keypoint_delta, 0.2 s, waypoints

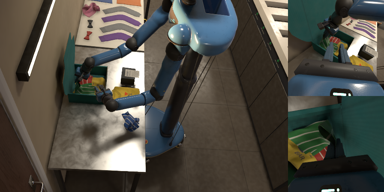R -289 1516 1264, -44 90 0, -90 -44 0, 7. L -118 1378 1104, -44 34 83, 88 0 47, 20. Base. Camera 1653, 10 79 61, 99 -13 0

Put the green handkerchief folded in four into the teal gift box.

R502503500492497500500501500 L500500500 B500500500
